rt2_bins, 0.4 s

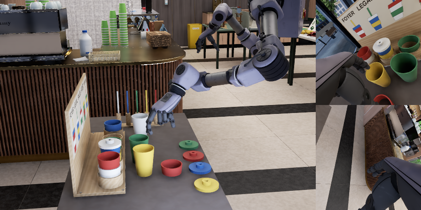R 420 -299 335, -13 -28 -95, 99 -8 -11, 96, tips 15 -12 123, 26 105 124, 5 106 125, -16 106 122, -40 102 103. L 338 544 172, 1 1 -100, -53 -85 -1, 93, tips 15 7 124, 25 -101 125, 5 -101 125, -11 -40 66, -27 -37 59. Base. Camera -201 1726 670, 40 -86 -30, -91 -42 -2

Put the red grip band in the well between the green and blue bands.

0 128 128 128 128 128 128 0 128 128 128 128 128 128 128 128 128 128 128 128 128 128 128 96 136 79 128 128 160 8 128 128 128 128 128 128 128 128 128 128 128 128 128 128 128 128 128 128
